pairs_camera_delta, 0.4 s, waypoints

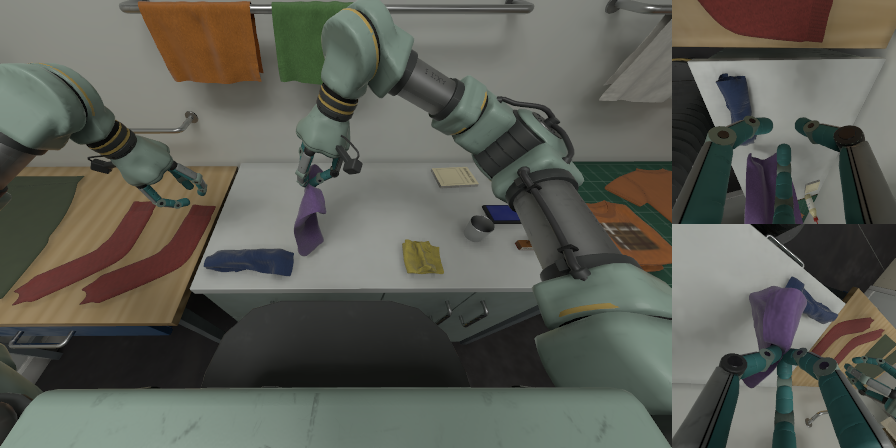R -58 -91 460, -37 58 73, -93 -22 -30, 1, tips 0 -12 147, 4 4 147, -6 4 147. L -332 -73 511, 18 39 91, -52 -74 42, 30, tips 0 23 147, 20 -12 147, -20 -12 147. Base. Head 0 52. Camera 975, 0 -62 -79

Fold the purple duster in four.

R: position x=-3 y=+1 z=+1 rotation rx=+0.0 ry=-0.6 rz=+0.5 grip=+12 thumb thumb_x=+0 thumb_y=+18 thumb_z=-10 index index_x=-21 index_y=-13 index_z=-16 middle middle_x=+21 middle_y=-13 middle_z=-16 | L: position x=+0 y=+0 z=+0 grip=-1 thumb thumb_x=+0 thumb_y=+0 thumb_z=+1 index index_x=+0 index_y=+0 index_z=+0 middle middle_x=+0 middle_y=+0 middle_z=+0 | base forward=+0 left=+0 turn_left=+0.0
